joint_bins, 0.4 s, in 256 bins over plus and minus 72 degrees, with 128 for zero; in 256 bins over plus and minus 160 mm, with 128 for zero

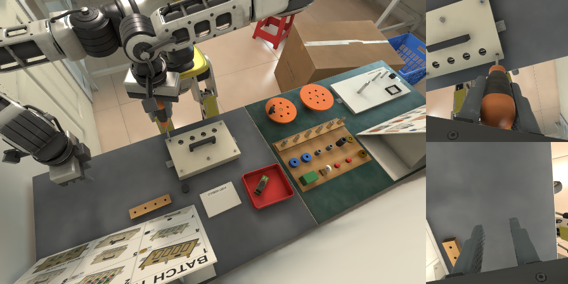R joints 86 97 -84 128 -89 91 -55, 291 -391 912, 0 0 -100, -100 8 0, 32. L joints 120 -15 -94 89 120 -80 66, 263 -154 1003, 0 1 -100, -56 -83 -1, 29. Torso joints 359. Base. Camera 606 -212 1451, -40 26 -88, 48 88 5

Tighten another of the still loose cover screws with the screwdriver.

128 128 128 128 128 128 128 75 116 129 137 129 115 118 41 3 129 128 128 128
